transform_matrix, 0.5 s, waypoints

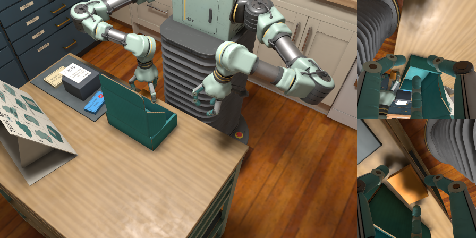R 360 -78 27, 0 0 -100, -48 88 0, 82, tips 0 -61 146, 21 12 146, -53 31 146. L 409 237 182, 9 -24 -97, 65 75 -13, 44, tips 0 30 146, 26 -15 147, -26 -15 146. Base. Camera 1082 609 1031, -51 -38 -77, -58 81 -1
right matrix: -0.880 -0.476 0.001 0.360 -0.476 0.880 -0.002 -0.078 0.000 -0.002 -1.000 0.027; gripper: 0.082; thumb: 0.000 -0.061 0.146; index: 0.021 0.012 0.146; middle: -0.053 0.031 0.146
left matrix: -0.757 0.647 0.088 0.409 0.614 0.751 -0.242 0.237 -0.223 -0.129 -0.966 0.182; gripper: 0.044; thumb: 0.000 0.030 0.146; index: 0.026 -0.015 0.147; middle: -0.026 -0.015 0.146
base: 0.000 0.000 0.000

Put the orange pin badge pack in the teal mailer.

right matrix: -0.879 -0.476 0.002 0.360 -0.476 0.879 -0.001 -0.078 -0.001 -0.002 -1.000 0.015; gripper: 0.071; thumb: 0.000 -0.047 0.146; index: 0.015 0.008 0.147; middle: -0.044 0.025 0.146
left matrix: -0.757 0.647 0.089 0.409 0.614 0.751 -0.242 0.237 -0.223 -0.129 -0.966 0.182; gripper: 0.045; index: 0.027 -0.015 0.147
